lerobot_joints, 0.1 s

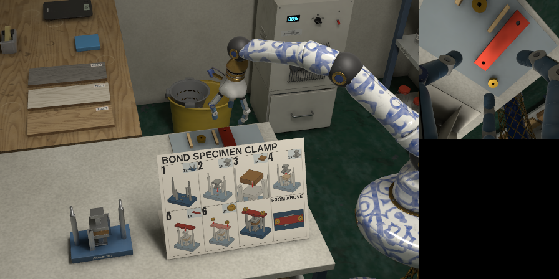R joints 21 49 -6 54 5 71 128, 632 -252 163, 9 -3 -100, -89 -44 -6, 79, tips 0 -47 147, 41 24 147, -41 24 147. Torso joints 548. Base. Camera 592 1318 1362, 5 -77 -64, -100 -8 2
{"j1.pos": 21.3, "j2.pos": 49.1, "j3.pos": -5.7, "j4.pos": 54.3, "j5.pos": 4.9, "j6.pos": 71.4, "j7.pos": 127.7, "grip.pos": 55, "thumb_x.pos": 0.0, "thumb_y.pos": -47.0, "thumb_z.pos": 146.9, "index_x.pos": 41.4, "index_y.pos": 24.0, "index_z.pos": 146.9, "middle_x.pos": -40.9, "middle_y.pos": 23.5, "middle_z.pos": 146.6, "t1.pos": 548.2, "forward.pos": 0.0, "left.pos": 0.0, "turn_left.pos": 0.0}

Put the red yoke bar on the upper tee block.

{"j1.pos": 22.8, "j2.pos": 56.6, "j3.pos": -7.3, "j4.pos": 49.1, "j5.pos": 6.5, "j6.pos": 72.7, "j7.pos": 132.8, "grip.pos": 56, "thumb_x.pos": 0.0, "thumb_y.pos": -47.2, "thumb_z.pos": 146.9, "index_x.pos": 41.6, "index_y.pos": 24.2, "index_z.pos": 147.0, "middle_x.pos": -41.2, "middle_y.pos": 23.7, "middle_z.pos": 146.7, "t1.pos": 548.2, "forward.pos": 0.0, "left.pos": -0.1, "turn_left.pos": 0.0}
